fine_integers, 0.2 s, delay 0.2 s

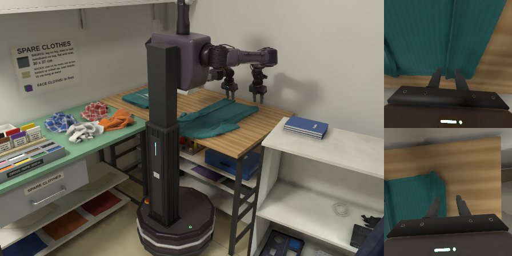R 623 -192 893, 26 0 -96, 0 -100 0, 40. L 632 37 857, 26 1 -97, 0 100 1, 32. Base. Camera -1246 -1131 1661, 70 57 -43, 64 -77 2
62256,-19183,89283,31099,-50,4186,4013,63209,3672,85728,50,28774,153,3221,0,0,0

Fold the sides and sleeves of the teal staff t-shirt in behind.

62262,-19185,89262,31101,-49,4184,4013,63560,3697,82731,65,28783,277,3221,11,-3,-1
